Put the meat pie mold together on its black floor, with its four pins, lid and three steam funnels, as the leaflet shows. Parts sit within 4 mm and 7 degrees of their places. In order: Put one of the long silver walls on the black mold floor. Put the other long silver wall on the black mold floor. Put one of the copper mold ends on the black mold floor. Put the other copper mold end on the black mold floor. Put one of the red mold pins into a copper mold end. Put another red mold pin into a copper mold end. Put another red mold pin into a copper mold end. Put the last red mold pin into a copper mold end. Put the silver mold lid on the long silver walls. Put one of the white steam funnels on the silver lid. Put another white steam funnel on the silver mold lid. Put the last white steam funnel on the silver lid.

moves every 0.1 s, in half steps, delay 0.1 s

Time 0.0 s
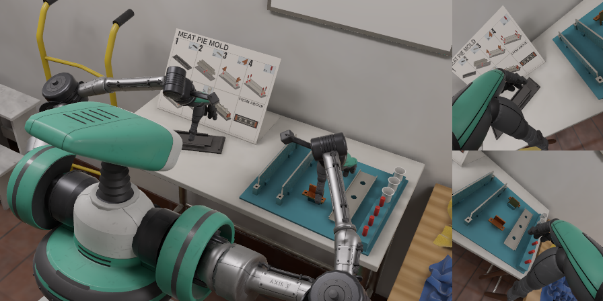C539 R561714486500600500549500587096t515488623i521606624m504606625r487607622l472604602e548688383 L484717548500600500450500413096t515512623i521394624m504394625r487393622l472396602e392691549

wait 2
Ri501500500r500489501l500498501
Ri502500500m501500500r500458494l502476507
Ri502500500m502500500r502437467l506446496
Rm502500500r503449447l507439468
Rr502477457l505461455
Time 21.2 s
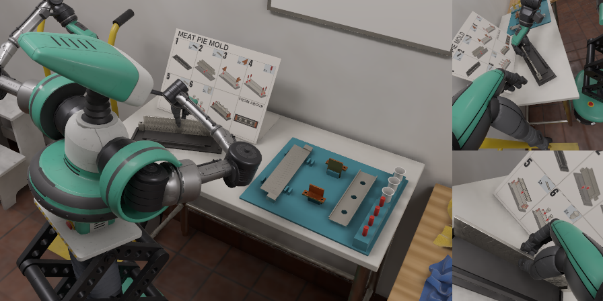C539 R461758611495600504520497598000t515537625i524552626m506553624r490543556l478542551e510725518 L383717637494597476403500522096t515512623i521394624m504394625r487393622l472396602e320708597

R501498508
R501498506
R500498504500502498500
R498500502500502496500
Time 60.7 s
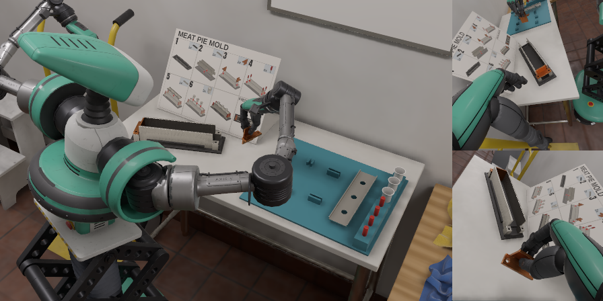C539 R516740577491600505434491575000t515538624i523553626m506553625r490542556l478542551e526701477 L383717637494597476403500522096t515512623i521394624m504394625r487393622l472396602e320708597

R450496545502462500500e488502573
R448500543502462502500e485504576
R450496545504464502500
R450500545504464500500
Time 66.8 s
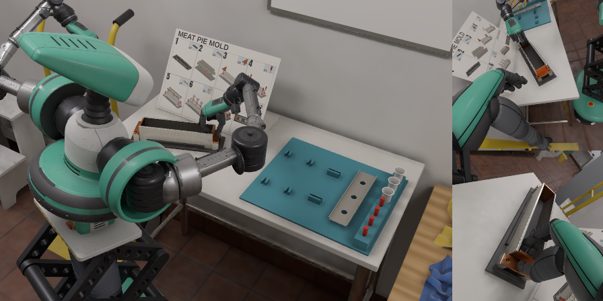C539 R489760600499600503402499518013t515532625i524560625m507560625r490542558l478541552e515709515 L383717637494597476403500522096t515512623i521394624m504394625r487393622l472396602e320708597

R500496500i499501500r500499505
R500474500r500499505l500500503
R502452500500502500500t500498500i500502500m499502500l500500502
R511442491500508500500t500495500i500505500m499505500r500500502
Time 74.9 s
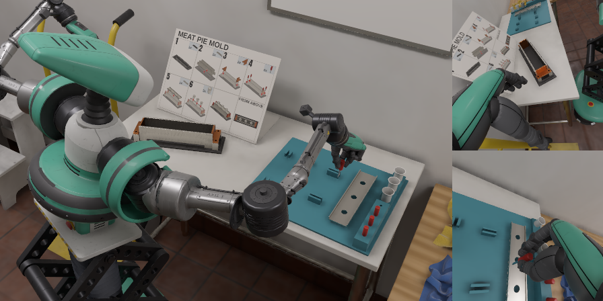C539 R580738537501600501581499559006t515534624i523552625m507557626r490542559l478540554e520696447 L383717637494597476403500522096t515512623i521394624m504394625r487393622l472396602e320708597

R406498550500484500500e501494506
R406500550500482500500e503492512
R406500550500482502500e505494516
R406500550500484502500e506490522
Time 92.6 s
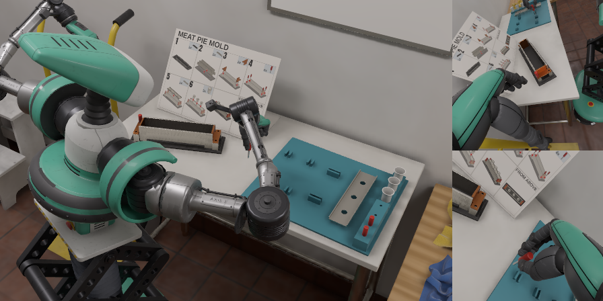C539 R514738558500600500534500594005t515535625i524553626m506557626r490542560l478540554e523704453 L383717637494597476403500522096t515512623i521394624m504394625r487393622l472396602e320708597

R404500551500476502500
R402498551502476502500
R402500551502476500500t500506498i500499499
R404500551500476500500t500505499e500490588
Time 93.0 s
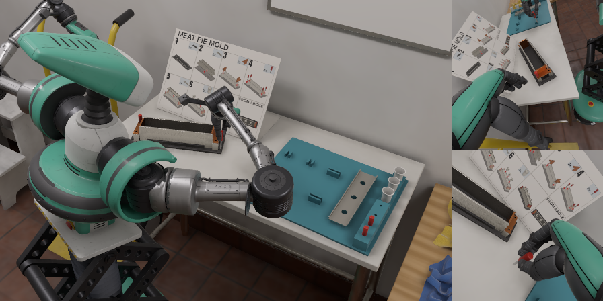C539 R495738568499600500519500598005t515535625i524553626m506557626r490542560l478540554e526702469 L383717637494597476403500522096t515512623i521394624m504394625r487393622l472396602e320708597

R404498551500476502500t500506498e494488589
R402498551502476502500m500495497
R402500551502478500500t500507498r500500499
R402500551502478500500
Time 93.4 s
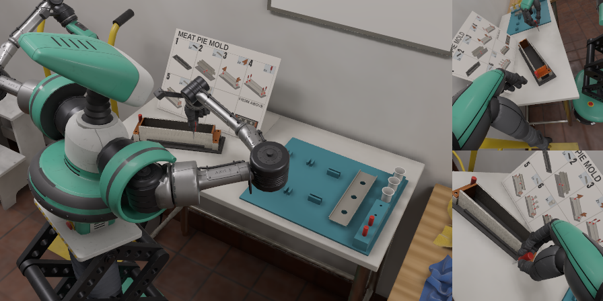C539 R471738581499600500498500600005t515535624i524553625m506557626r490542560l478540554e525700489 L383717637494597476403500522096t515512623i521394624m504394625r487393622l472396602e320708597

R402500549500476502500
R402500549500476502500e459492586
R404498551502476500500
R404498551502476500500
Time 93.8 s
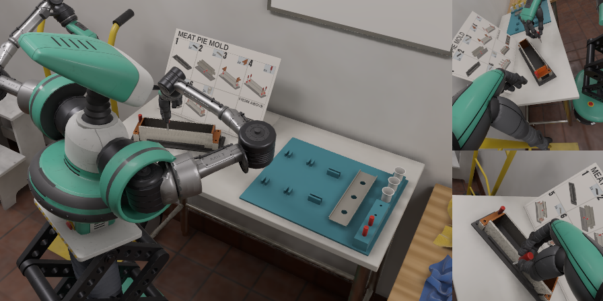C539 R450739592499600500481500598005t515535624i524553625m506557625r490542559l478540554e518699509 L383717637494597476403500522096t515512623i521394624m504394625r487393622l472396602e320708597

R404500549502476502500
R410504546502478502500e444502565
R433518534502484502500e456490544
R460530522502490502500e474486522
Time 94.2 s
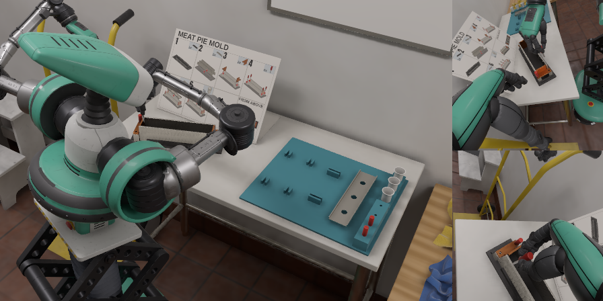C539 R432739601499600500465500594005t515535624i524553625m506557625r490542559l478540554e505699526 L383717637494597476403500522096t515512623i521394624m504394625r487393622l472396602e320708597

R485522509e489492509
R498508502
Rt500506499
Rt500505499m500496499
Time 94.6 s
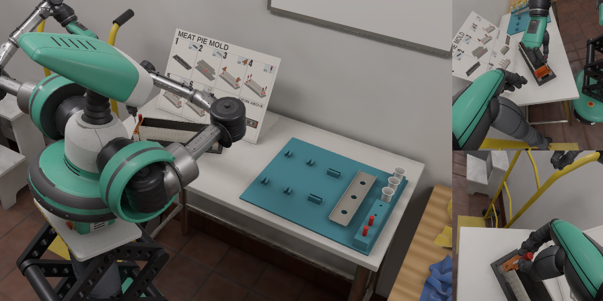C539 R424743605498600500459499591005t515535624i524553625m506557625r490542559l478540554e501697529 L383717637494597476403500522096t515512623i521394624m504394625r487393622l472396602e320708597

R500502500r500500501
R500518500
R500532500
R500524500
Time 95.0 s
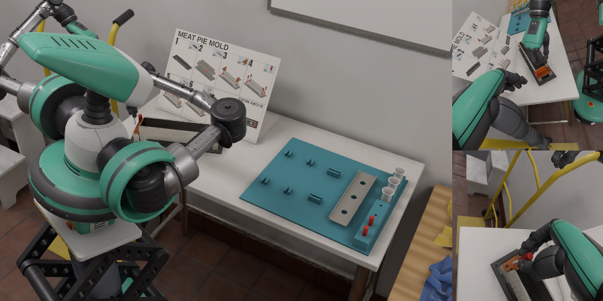C539 R424744605498600501459499591005t515535625i524553625m507558626r490542560l478540554e502698529 L383717637494597476403500522096t515512623i521394624m504394625r487393622l472396602e320708597

hold
hold
hold
R502502496504500498500
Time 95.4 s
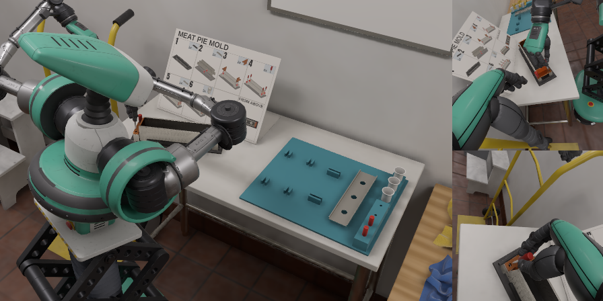C539 R424748605498600500459499591005t515535625i524553625m507558626r490542560l478540554e502699530 L383717637494597476403500522096t515512623i521394624m504394625r487393622l472396602e320708597

R501506494506500497500
R499506492506500497500
R499506492506500499500
R502506496
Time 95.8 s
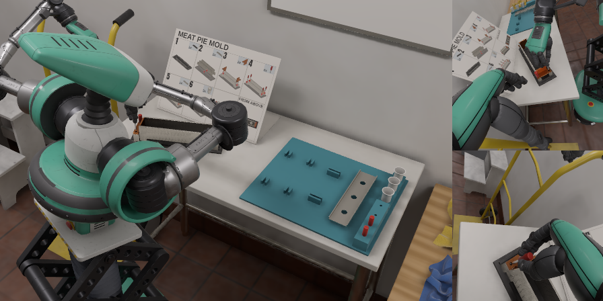C539 R424749604500600504459496591005t515535625i524553625m507558626r490542560l478540554e502699529 L383717637494597476403500522096t515512623i521394624m504394625r487393622l472396602e320708597

R502506498502500500500
R500506500
R500506500
R500506500
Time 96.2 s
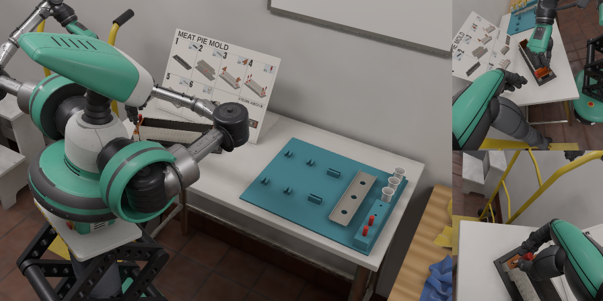C539 R424751604500600506459494591005t515535625i524553625m507558626r490542560l478540554e503700528 L383717637494597476403500522096t515512623i521394624m504394625r487393622l472396602e320708597

R500506500
R500506500
R500508498
R500510498
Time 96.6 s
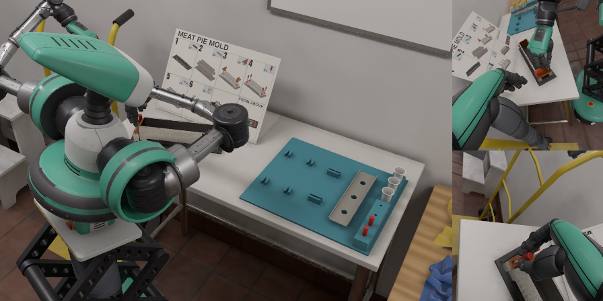C539 R424752604499600506459494591005t515535625i524553625m507558626r490542560l478540554e503701528 L383717637494597476403500522096t515512623i521394624m504394625r487393622l472396602e320708597

R500510500
hold
hold
hold
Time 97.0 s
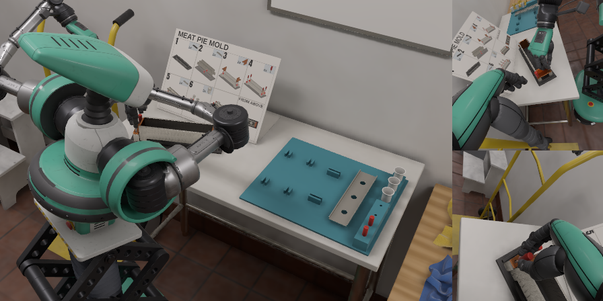C539 R424754604499600506459494591005t515535625i524553625m507558626r490542560l478540554e503702528 L383717637494597476403500522096t515512623i521394624m504394625r487393622l472396602e320708597

R500506498
R500512498e500516500
R502514500e500524500
R502514500502500498500e500524500
R500516500e498518502
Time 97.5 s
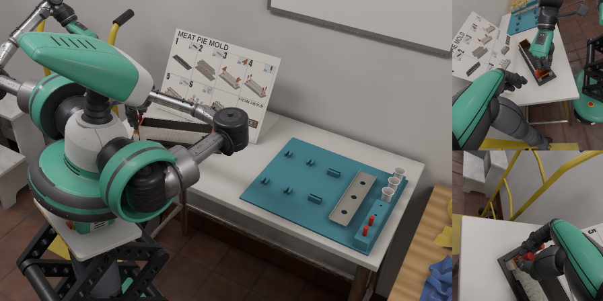C539 R424756604499600506459495591005t515535625i524553625m507558626r490542560l478540554e503705528 L383717637494597476403500522096t515512623i521394624m504394625r487393622l472396602e320707597

R498512500t500504499m499496499l500500501
R500508500t500501500i500499500m500499500l500500501
Rt500499500i500501500m500501500l500500499
Rt500499500i500502500m501502500l500500499
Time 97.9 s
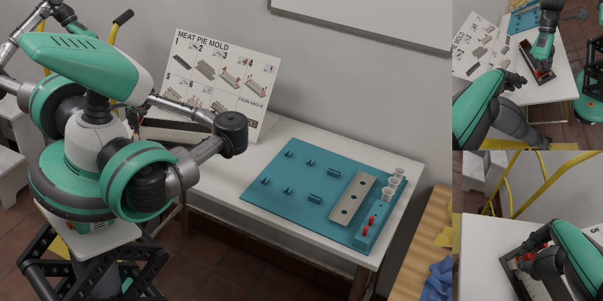C539 R424758604500600507459494591006t516535625i524553625m506557626r490542560l478540555e503707529 L383717637494597476403500522096t515512623i521394624m504394625r487393622l472396602e320708597

R500500500t500498500i500503500m500502500
Rt500498500i500503500m500503500
Rt500495499i500507500m500505499r500500501l500500501
Rt500497499i500507500r500499503l500500502
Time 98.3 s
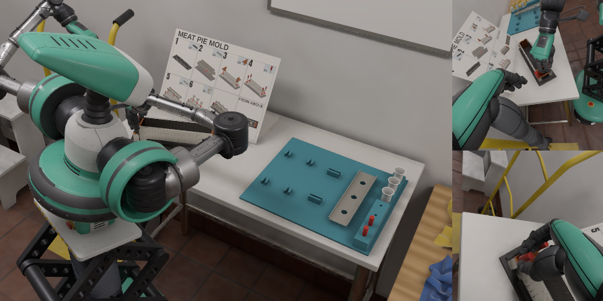C539 R424759604500600506459494591010t515533625i524555625m507560626r490542560l478540554e503707528 L383717637494597476403500522096t515512623i521394624m504394625r487393622l472396602e320708597

Ri500506500r500498503l500500503
Rr500499503
R500496500r500500502
R500476500r500500502l501500502
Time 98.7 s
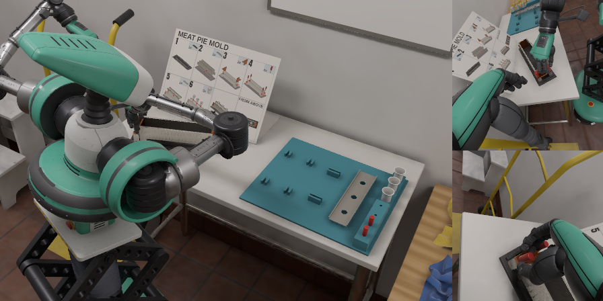C539 R424759604500600507459494591019t515530624i524563625m507564625r490540563l478540557e503707529 L383717637494597476403500522096t515512623i521394624m504394625r487393622l472396602e320708597

R504454498500502500500t500497500i500504500m499503500r500500502
R521448486500506500500
R544454472500512500500l500499501
R569474460498518500500m500501500
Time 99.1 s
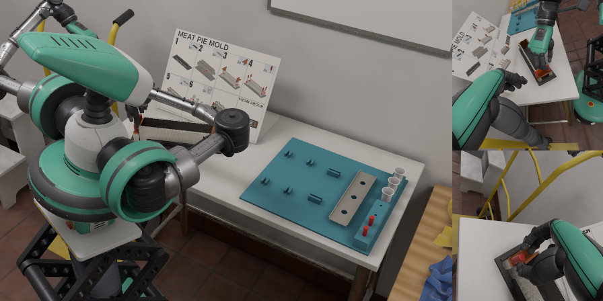C539 R425752603500600507460494592022t515528624i524565625m506566625r490540566l479540558e505704527 L383717637494597476403500522096t515512623i521394624m504394625r487393622l472396602e320708597

R586492450498520500500e556494431
R592498448498522502500e555494421
R594500446498524500500e551496415
R594500446498524500500e544500412
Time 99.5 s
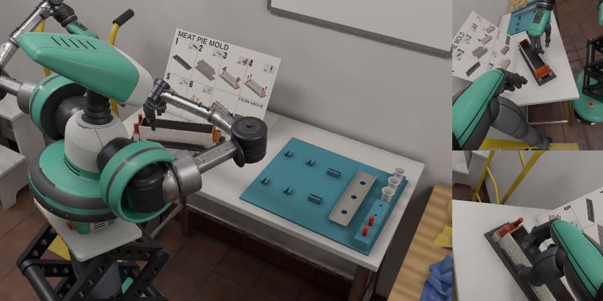C539 R443748593501600506475494597026t515527624i524567625m506567625r490540566l478539559e516702513 L383717637494597476403500522096t515512623i521394624m504394625r487393622l472396602e320708597

R594500446498524500500e538502408
R594500446498524500500e530504407
R594500446498524500500e522502406
R594500446498522500500e515502400
